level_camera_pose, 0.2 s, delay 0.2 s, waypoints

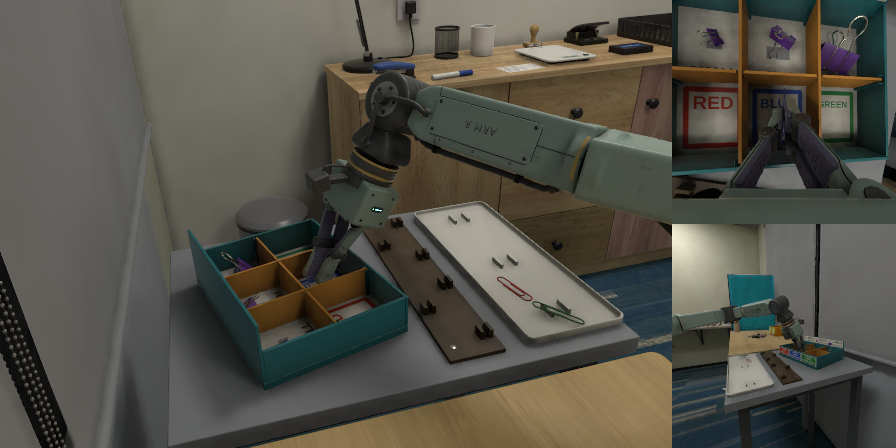R -38 403 649, -45 89 -9, -47 -15 87, 1. Base. Camera 441, -2 46 89, 100 5 0
R490601412455589491453485587001 B500500500

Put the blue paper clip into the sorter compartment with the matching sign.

R490601412456589491451485586010
